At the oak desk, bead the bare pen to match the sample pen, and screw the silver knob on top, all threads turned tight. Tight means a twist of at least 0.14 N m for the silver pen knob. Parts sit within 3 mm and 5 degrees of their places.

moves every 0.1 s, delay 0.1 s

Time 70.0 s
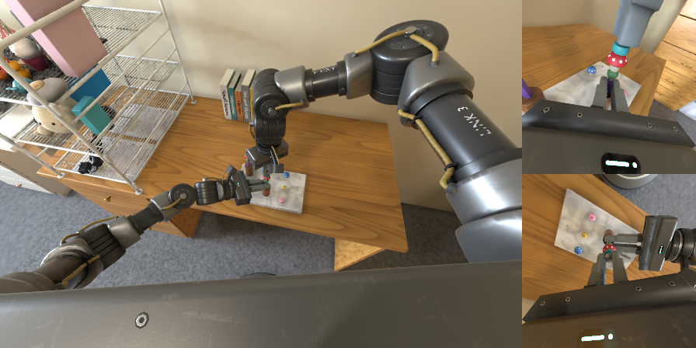C557 R507644340500600500409500459013e562550333 L509662340592525531532500405009e404629274

hold
hold
R500501500500499500510
R500501500500499500508
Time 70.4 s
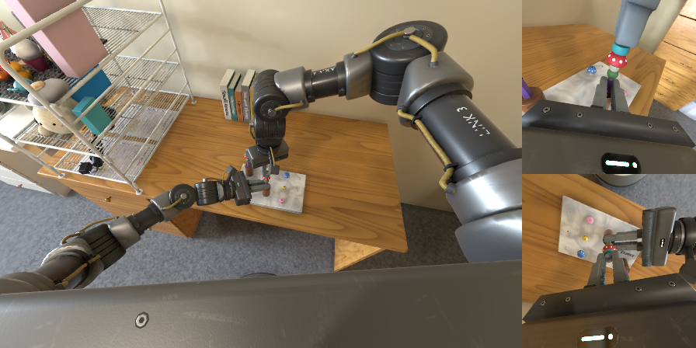C557 R507644340500600500407500462013e562551333 L509662340592526531532500405009e404629274

hold
hold
R500501499500497500500
R500501499500479500500
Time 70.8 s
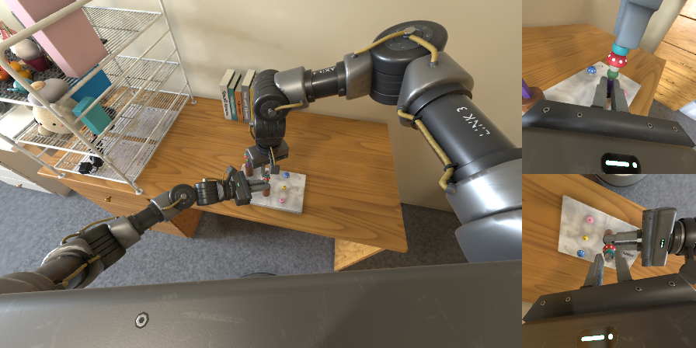C557 R507644340500600500408500461021e562550333 L509662340592525531532500405009e404629274

R500501500500459500500
R500501500500447500500e495487499
R500501500500444500500
R500501500500444500500e495484499
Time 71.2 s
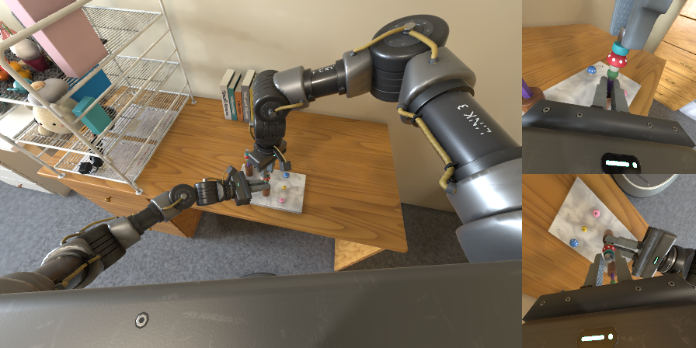C557 R507644339500600500443500418021e560546333 L509662340592526531532500405009e404629274

R500500500500445500500
R500501500500444500500
R500501500500444500500e494486498
R500501500500444500500
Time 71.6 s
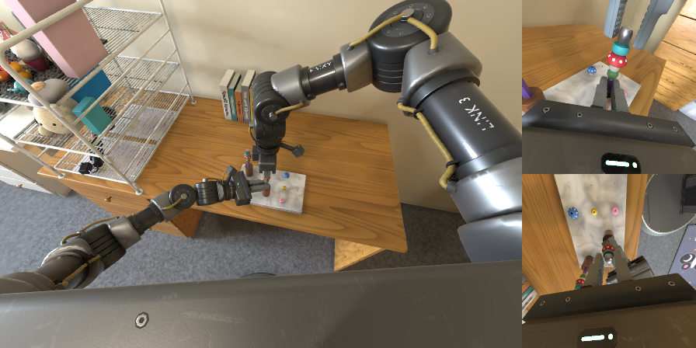C557 R507644339500600500526500403021e558542333 L509663341592525531532500405009e404629274

R500501500500444500500e493484497
R500501500500444500500
R500500500500444501500e491484496
R500500500500444501500e497490498
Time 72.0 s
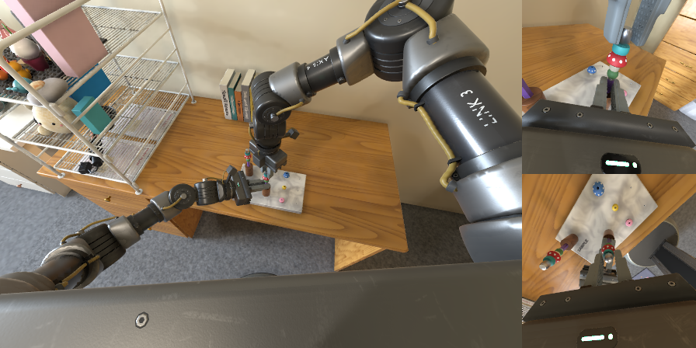C557 R507644340500600500581500442021e554536331 L509662340592525531532500405009e404629274

R500501500500444500500
R500502500500445500500e501499500
R500501500500444500500e501499500
R500501500500444500500e502500500
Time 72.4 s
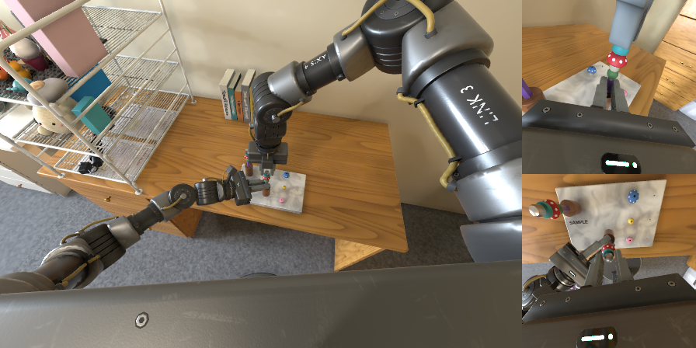C557 R507644339500600500599500515021e554535331 L509662340592525531532500405009e404629274

R500501500500443500500e502498500
R500501500500444500500e501499500
R500500500500445500500e501498500
R500501500500444500500e501499500
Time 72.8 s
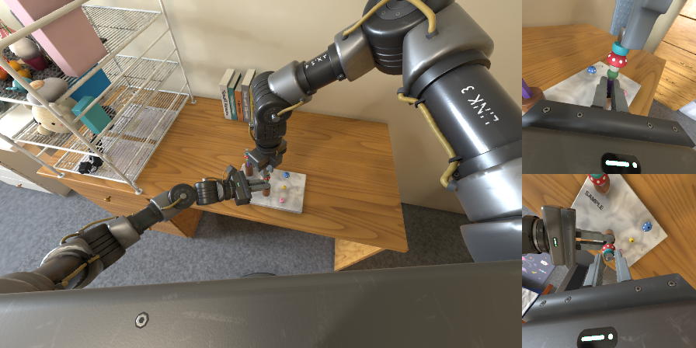C557 R507643340500600500560500580021e554535331 L509662340592525531532500405009e404629274

R500501500500444500500
R500501500500444500500e502499500
R500501500500445500500
R500501500500444500500e501499500
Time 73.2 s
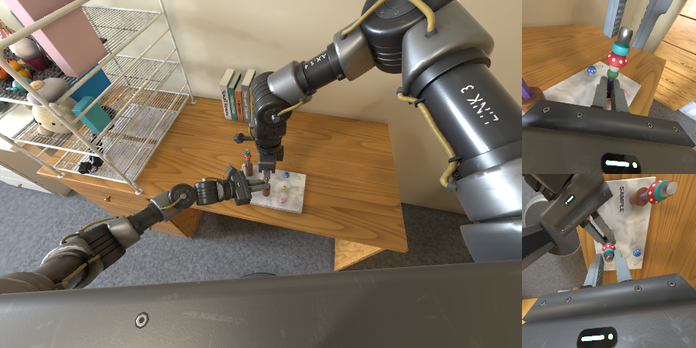C557 R507643339500600500486500599021e554535331 L509662340592525531532500405009e404629274

R500501500500444500500e501499500
R500501500500444500500
R500501500499447500500
R500501500500466500500
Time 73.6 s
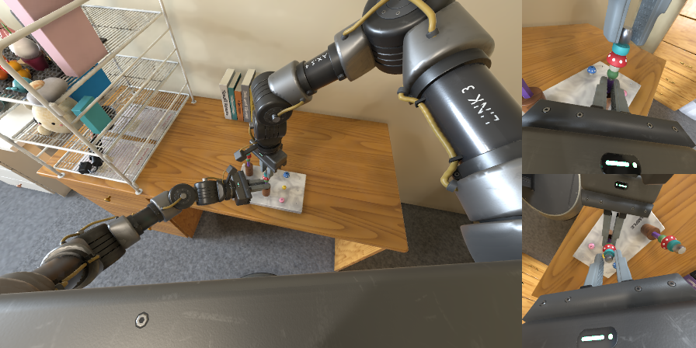C557 R507643340500600500421500561021e553533330 L509662340592526531532500405009e404629274

R500501500500486500500
hold
hold
hold
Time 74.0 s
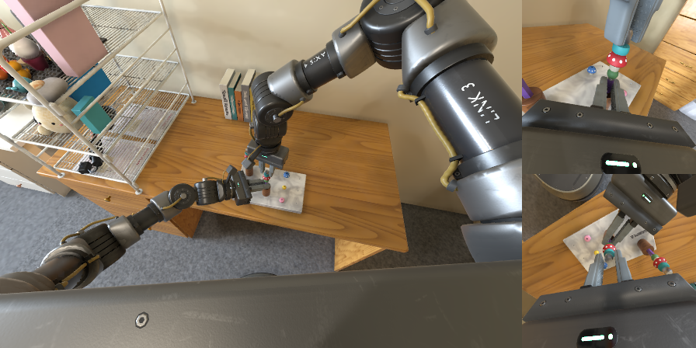C557 R507643340500600500410500543021e552532330 L509662340592526531532500405009e404629274

R500501500500500500479
hold
hold
hold
hold
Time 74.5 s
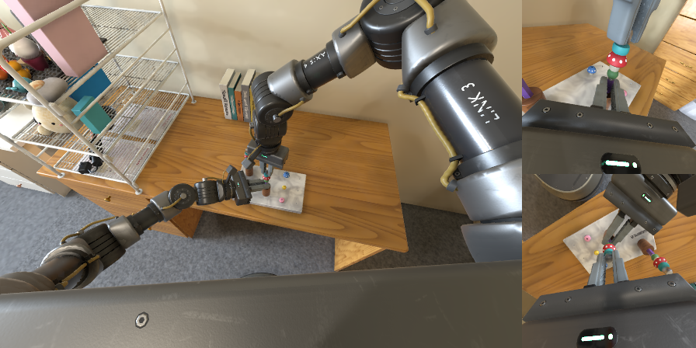C557 R507643340500600500410500543013e552532330 L509662340592526531532500405009e404629274

hold
R500501500500512500500
R500501500500533500500
R500501500500549500500
R500501500500555500500
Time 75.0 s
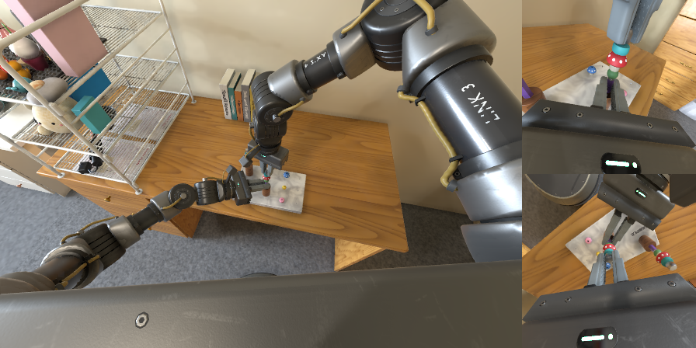C557 R507643340500600500425500566013e554535331 L509662340592525531532500405009e404629274

R500501500500555500500
R500501499500556500500
R500501499500556500500e507509502
R500501500500556500500
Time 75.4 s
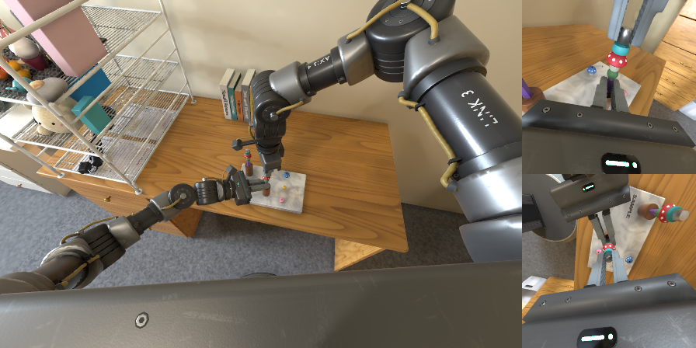C557 R507643339500600500502500600013e557540332 L509662340592525531532500405009e404629274

R500501500500556500500
R500502500500556500500
R500501500500555500500
R500501500500556500500
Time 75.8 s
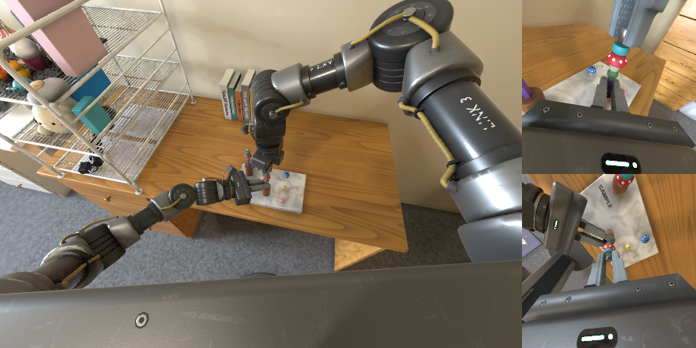C557 R507643340500600500564500577013e560545333 L509662340592525531532500405009e404629274

R500501500500557500500
R500501500500557500500e505508501
R500501500500556500500e502503500 Le500500500
R500501500500556500500e501499500
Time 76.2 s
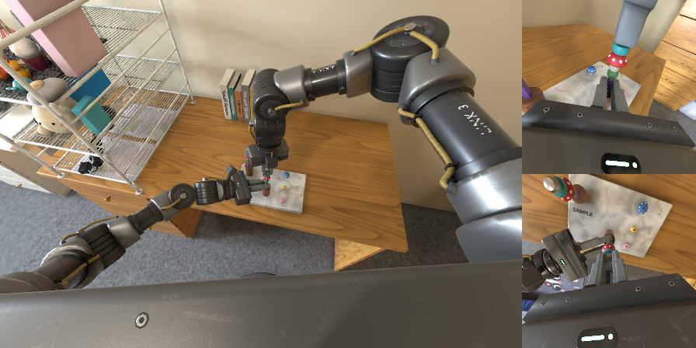C557 R507643340500600500600500509013e562550333 L509662340592526531532500405009e404629274

R500501500500555500500
R500501500500555500500e499498500 Le500501499
R500502500500556500500e499497500 Le499501499
R500501500500557499500e498497500
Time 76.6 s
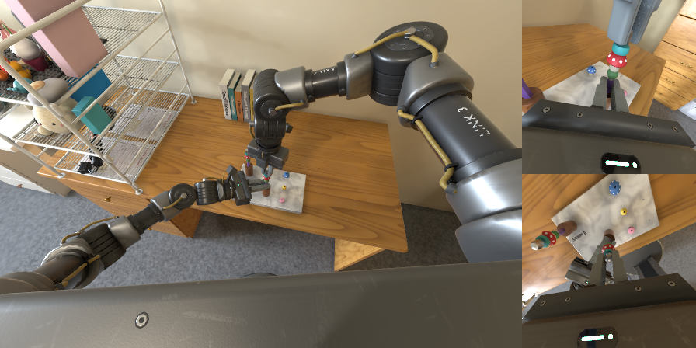C557 R507644340499600500578500437013e562550333 L509662340592526531532500405009e404629274

R500501499500556499500e499499500
R500501500500557500500e501501500
R500501500500556500500e500497500
R500502500500556500500e501499501
